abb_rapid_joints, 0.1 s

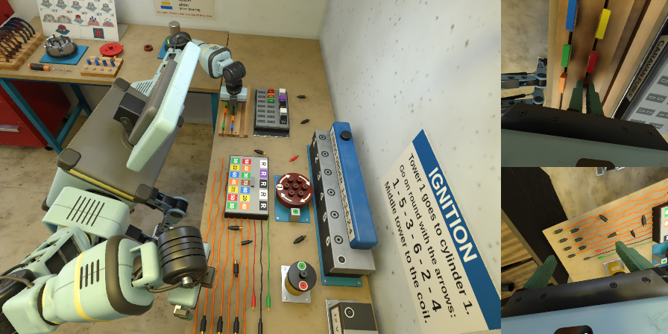R joints 21 132 40 91 132 -104 27, 440 -373 268, 0 0 -100, 0 100 0, 110. L joints 55 100 -7 128 105 -94 -45, 360 422 38, 0 0 -100, 99 15 0, 8. Torso joints 271. Base. Camera 543 -495 912, -5 58 -81, 98 17 6
T_ROB_R: MoveAbsJ [20.6,132.2,39.6,90.9,132.5,-104.4,27.0], vmax, fine, tool0;
T_ROB_R: g_MoveTo 110.0;
T_ROB_L: MoveAbsJ [54.9,100.1,-7.3,128.3,105.2,-93.7,-45.2], vmax, fine, tool0;
T_ROB_L: g_MoveTo 8.0;
Set_torso [270.6];
Set_base [0.0,0.0,0.0];

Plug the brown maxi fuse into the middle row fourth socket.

T_ROB_L: MoveAbsJ [54.9,100.1,-7.1,128.3,105.2,-93.7,-45.2], vmax, fine, tool0;
T_ROB_L: g_MoveTo 0.0;
